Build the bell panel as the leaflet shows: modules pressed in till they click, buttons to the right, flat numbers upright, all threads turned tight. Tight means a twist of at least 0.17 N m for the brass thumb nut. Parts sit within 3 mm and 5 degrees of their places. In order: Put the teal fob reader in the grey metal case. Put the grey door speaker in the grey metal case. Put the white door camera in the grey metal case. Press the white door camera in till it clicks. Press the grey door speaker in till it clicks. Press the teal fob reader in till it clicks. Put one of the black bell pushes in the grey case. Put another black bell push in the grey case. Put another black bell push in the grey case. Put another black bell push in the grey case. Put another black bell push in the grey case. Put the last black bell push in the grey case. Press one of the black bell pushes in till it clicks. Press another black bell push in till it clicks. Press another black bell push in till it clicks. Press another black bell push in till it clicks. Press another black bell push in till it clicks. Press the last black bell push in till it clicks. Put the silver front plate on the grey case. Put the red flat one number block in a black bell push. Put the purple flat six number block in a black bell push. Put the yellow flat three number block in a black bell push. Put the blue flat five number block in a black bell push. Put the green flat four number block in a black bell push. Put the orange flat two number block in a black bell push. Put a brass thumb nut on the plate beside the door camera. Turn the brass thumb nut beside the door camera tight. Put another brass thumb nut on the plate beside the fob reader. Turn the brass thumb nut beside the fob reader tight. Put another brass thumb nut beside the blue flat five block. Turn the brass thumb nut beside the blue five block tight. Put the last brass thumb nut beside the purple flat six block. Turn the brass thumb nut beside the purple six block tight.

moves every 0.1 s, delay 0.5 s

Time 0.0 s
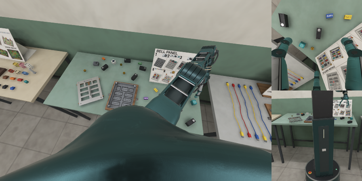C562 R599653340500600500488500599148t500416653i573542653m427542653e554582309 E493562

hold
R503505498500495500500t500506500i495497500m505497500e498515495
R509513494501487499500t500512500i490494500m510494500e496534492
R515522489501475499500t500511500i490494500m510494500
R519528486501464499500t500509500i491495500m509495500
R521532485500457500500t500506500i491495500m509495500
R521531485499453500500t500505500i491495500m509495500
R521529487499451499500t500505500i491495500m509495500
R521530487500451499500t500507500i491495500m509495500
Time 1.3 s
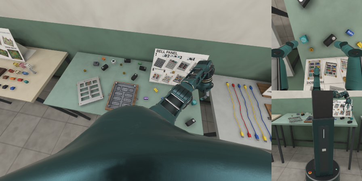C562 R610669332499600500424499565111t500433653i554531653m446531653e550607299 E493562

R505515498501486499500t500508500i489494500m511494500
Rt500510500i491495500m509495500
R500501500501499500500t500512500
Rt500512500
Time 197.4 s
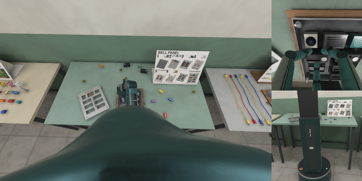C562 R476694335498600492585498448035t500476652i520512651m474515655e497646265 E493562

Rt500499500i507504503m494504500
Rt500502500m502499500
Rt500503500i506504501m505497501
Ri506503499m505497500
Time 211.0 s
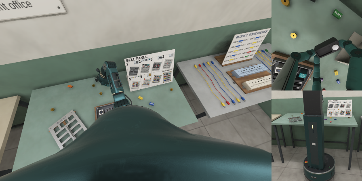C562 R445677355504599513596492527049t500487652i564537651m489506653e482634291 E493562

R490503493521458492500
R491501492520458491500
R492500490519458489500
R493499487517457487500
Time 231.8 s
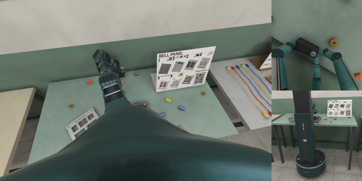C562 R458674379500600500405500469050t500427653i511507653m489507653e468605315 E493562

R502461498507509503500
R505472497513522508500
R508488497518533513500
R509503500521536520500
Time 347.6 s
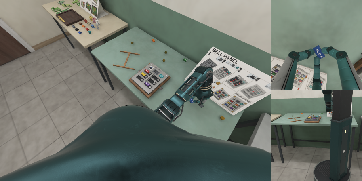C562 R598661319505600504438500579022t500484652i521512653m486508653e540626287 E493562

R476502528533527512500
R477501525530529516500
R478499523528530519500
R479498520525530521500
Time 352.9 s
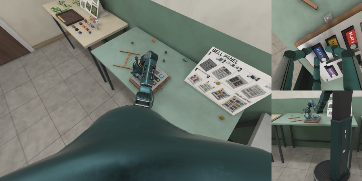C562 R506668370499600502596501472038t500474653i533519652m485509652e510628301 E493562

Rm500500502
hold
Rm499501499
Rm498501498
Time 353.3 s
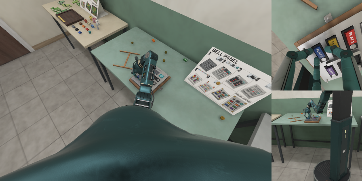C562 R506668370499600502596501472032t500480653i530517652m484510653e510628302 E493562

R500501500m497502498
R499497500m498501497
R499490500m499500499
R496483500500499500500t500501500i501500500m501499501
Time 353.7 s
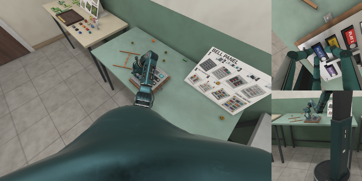C562 R506667370499600502596501472030t500480653i529517652m485509654e510628302 E493562

R484478500500495500500
R469476499499491499500t500501500
R456479499499489499500t500501500
R451483499499489499500
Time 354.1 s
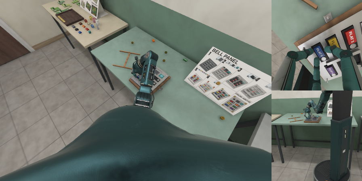C562 R506667369499600502596501472032t500480653i529517652m483510651e510628301 E493562

R459489499499492500500
R472493498499495500500
R487497499
R496498500500499501500
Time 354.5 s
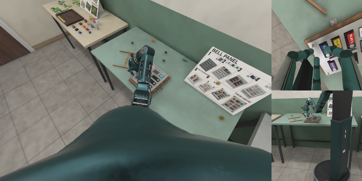C562 R497658369500600501598500480031t500481653i530517652m484509652e507626304 E493562

hold
hold
B501500499
B504500494
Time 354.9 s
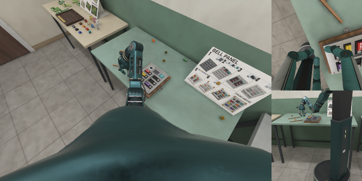C562 R483654369501600500600499490030t500482653i530517652m484509652e500624307 E493562

B511500484
B520499472
B529499460
R501502504 B536498450
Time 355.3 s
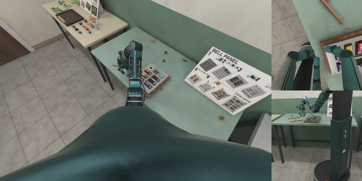C562 R482654369500600500600500491030t500482653i530517652m484509652e499623307 E493562

R501502503 B543498441
B549497433
R502500500 B553497427
B556496421
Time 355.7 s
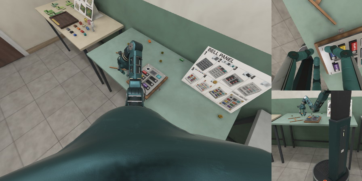C562 R482653369500600501600500491030t500482653i530517652m484509652e498624307 E493562

B558496419
B559495418
B558495419
R501500500 B556496422
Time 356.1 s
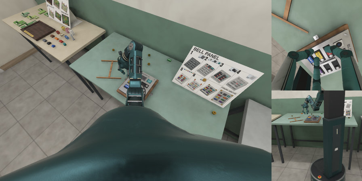C562 R483653369500600500600500491030t500482653i530517652m484509652e498623305 E493562

B554496428
B549496432
B544497439
R500499499 B537498450
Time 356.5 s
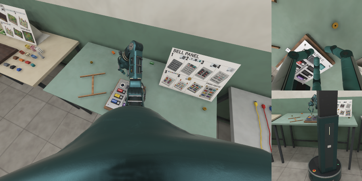C562 R483654369500600500600500491030t500482653i530517652m484509652e498623304 E493562

B530498460
R499499498 B522499470
B514499482
hold
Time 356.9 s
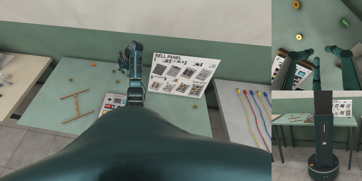C562 R483654369500600500600500490030t500482653i530517652m484509652e498623304 E493562

R498499498
hold
hold
hold
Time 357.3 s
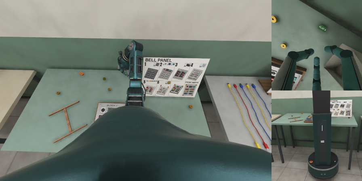C562 R482654369500600500600500490030t500482653i530517652m484509652e499623306 E493562

hold
hold
hold
R500500501501498500500 B500500500
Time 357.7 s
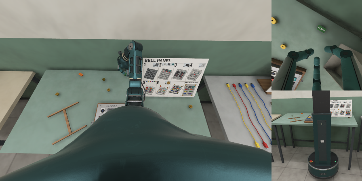C562 R482654369500600500600500491030t500482653i530517652m484509652e499624308 E493562

R498504508504490502500
R496509515507480502500
R493516519514471498500
R489520519521466493500
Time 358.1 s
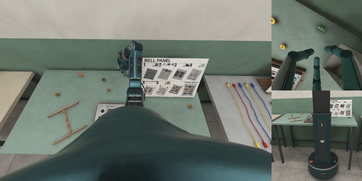C562 R482654369500600500600500491030t500482653i530517652m484509652e499623307 E493562

R489517519525464489500
R492510520526463486500
R495503520526463483500
R495500519524463482500
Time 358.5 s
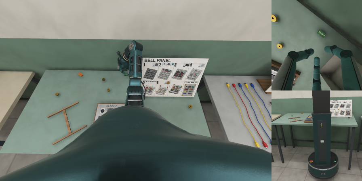C562 R481656373498600507600502510030t500482653i530517652m484509652e499622308 E493562

R495498516521462480500
R495498513518461479500
R496498509515460478500
R498498507512460476500
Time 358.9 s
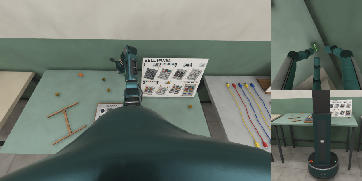C562 R478662383502591541580474554030t500482653i530517652m484509652e495624306 E493562

R500499504508461475500
R501500501504461473500
R503501497500462473500
R506501495496462472500
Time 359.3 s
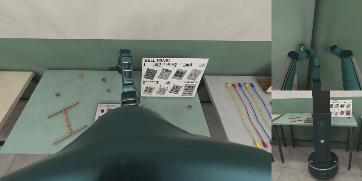C562 R475661389495576565531439573030t500482653i530517652m484509652e492627303 E493562

R508501492491463472500
R510501490486464472500
R511501488481465474500
R509500488478464476500
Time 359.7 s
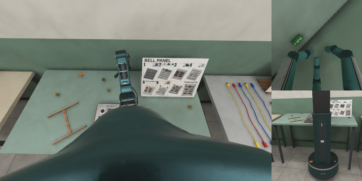C562 R475661391484573567465433565030t500482653i530517652m484509652e489628302 E493562

R503499494479462478500
R498500503481459481500
R495505511484456486500
R495511516487456491500
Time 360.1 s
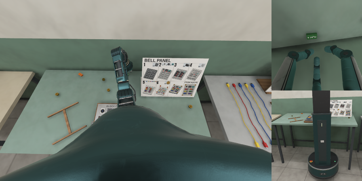C562 R479662387485588546416465540030t500482653i530517652m484509652e486625305 E493562

R497517513491469496500
R499518507495484499500
R500512502
hold
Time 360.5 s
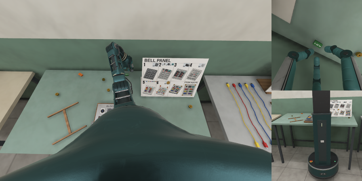C562 R481662385497599513400498491030t500482653i530517652m484509652e482616312 E493562

R500501500
hold
hold
hold
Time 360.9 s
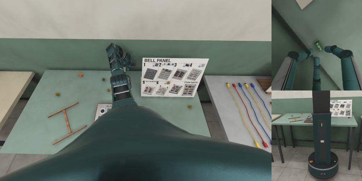C562 R480669388501600499411500455030t500482653i530517652m484509652e480608317 E493562

hold
R500507501
R501514501
R501517501
R500517500
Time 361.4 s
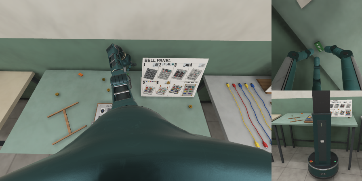C562 R480669389500600500411500455030t500482653i530517652m484509652e480609317 E493562

R500514499
R500510498
R500505498
hold
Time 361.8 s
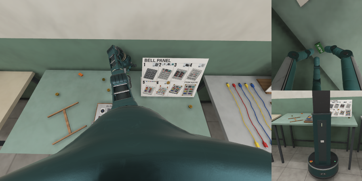C562 R480673389500600500411500455030t500482653i530517652m484509652e480608317 E493562

hold
hold
hold
Ri489494500
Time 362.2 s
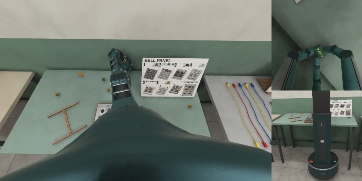C562 R480678388500600500411500455030t500482653i530517652m484509652e480607318 E493562

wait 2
Ri494496499
Ri491495498m501499500
Rt500501499i488493497
Rt500502499i486492496
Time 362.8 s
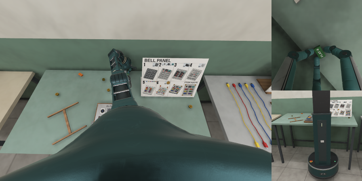C562 R480678388500600500411500455027t500482653i525514653m484509652e480607318 E493562

Rt500503498i485491494m503498500
Ri484491492
Rt500504498m504498499
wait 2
R500496499502499499500
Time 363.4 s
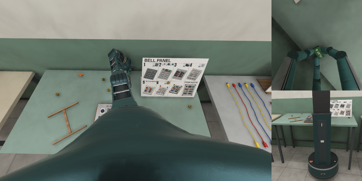C562 R480678388500600500411500455024t500481653i521512654m484509653e480607318 E493562

R500489497505499499500
R500478496505499500500
R500468497502501501500
R501464494498509501500
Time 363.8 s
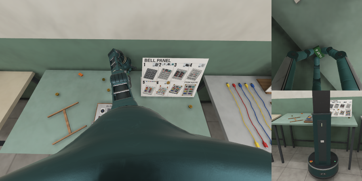C562 R480678388500600500411500455024t500482652i520512654m484509653e480607318 E493562

R502467489495517501500
R502479485495517500500
R502490485497513500500
R501498489498507500500
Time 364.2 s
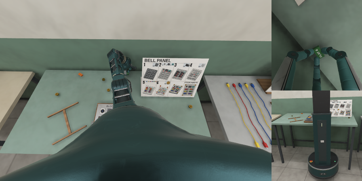C562 R480674387501600505411503454024t500482652i520512654m484509653e481615312 E493562

hold
hold
hold
hold
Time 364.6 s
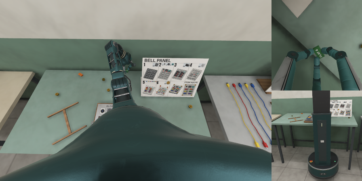C562 R480661383500600501405500470024t500482652i520512654m484509653e480612314 E493562

B495500502
B486500506
B475500511
B465500516
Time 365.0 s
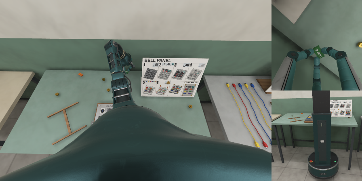C562 R481660381500600500403500476024t500482652i520512654m484509653e480613314 E493562

B455499520
R500498497501500500500 B447499524
B441499526
B436499528
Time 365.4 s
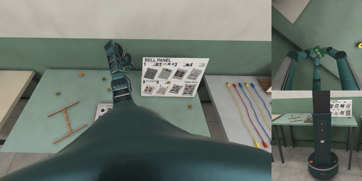C562 R481661380500600499403500476024t500482652i520512654m484509653e481613312 E493562

R500500500 B431498531
B429498533
B428498532
B429498531
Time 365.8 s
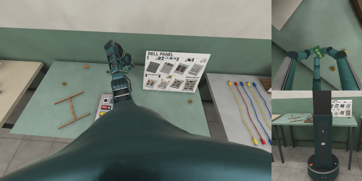C562 R481660381500600500403500476024t500482652i520512654m484509653e481613313 E493562

B432498531
B437498529
B442498526
B449499522
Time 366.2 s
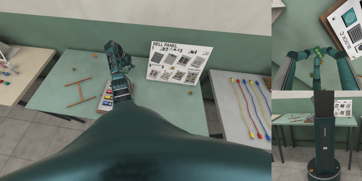C562 R481660381500600500403500476024t500482652i520512654m484509653e481613313 E493562

B458499518
R501501501 B467499514
B477500510
R501502503 B487500504
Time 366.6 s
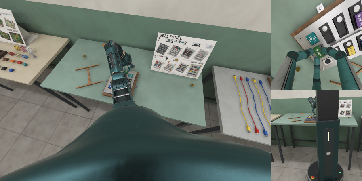C562 R481660381500600500403500476024t500482652i520512654m484509653e480613314 E493562

hold
hold
hold
hold
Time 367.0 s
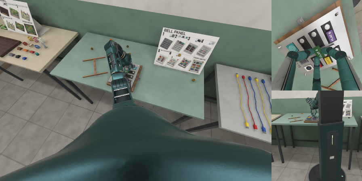C562 R481660381500600501403500476024t500482652i520512654m484509653e480613315 E493562

hold
hold
hold
hold
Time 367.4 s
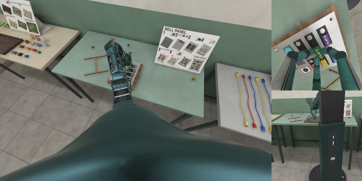C562 R481660381500600500403500476024t500482652i520512654m484509653e481613314 E493562

R506502501500501500500
R511503501500502500500
R513505500500503500500
R510505501500503500500
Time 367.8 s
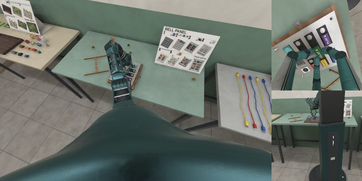C562 R481660381500600500403500476024t500482652i520512654m484509653e481613314 E493562

R506504501
hold
hold
hold
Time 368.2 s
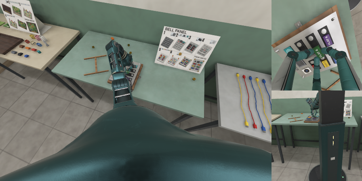C562 R483661381500600500403500478024t500482652i520512654m484509653e482613314 E493562

hold
hold
hold
R500505500499500501500
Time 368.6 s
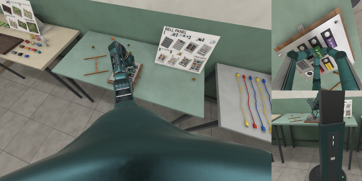C562 R486663381500600500402500480024t500482652i520512654m484509653e483613314 E493562

R500509501498500503500
R501510501
R501508501
R500507500
R500506499
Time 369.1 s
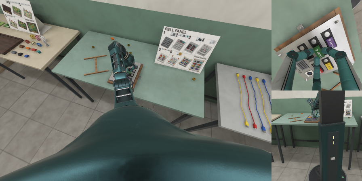C562 R486663381500600500402500480024t500482652i520512654m484509653e483613314 E493562

hold
hold
Rt500501501i497498498m501500499
Ri496498496m501499497
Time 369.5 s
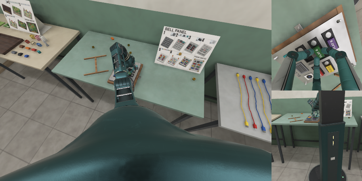C562 R486667382497600498402497480024t500482652i520512654m484509653e484613315 E493562

Rt500502501m502499497
Ri492496495
Rt500501500i490494495m503498499
Rt500501499i487493495m503498500
